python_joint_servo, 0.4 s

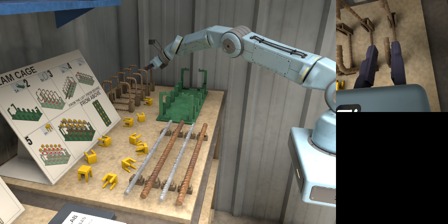R joints 29 71 -13 38 56 42 96, 817 -395 135, 82 -3 -58, 0 -100 5, 23. Torso joints 544. Base. Camera 376 880 468, 24 -89 -39, -97 -26 0
arm.servo_j([0.508, 1.232, -0.235, 0.657, 0.975, 0.735, 1.669])
arm.gripper.move(0.023)
torso.move(0.544)
base.move(0.000, 0.000, 0.000)

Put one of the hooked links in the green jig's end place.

arm.servo_j([0.507, 1.231, -0.236, 0.657, 0.974, 0.736, 1.671])
arm.gripper.move(0.001)
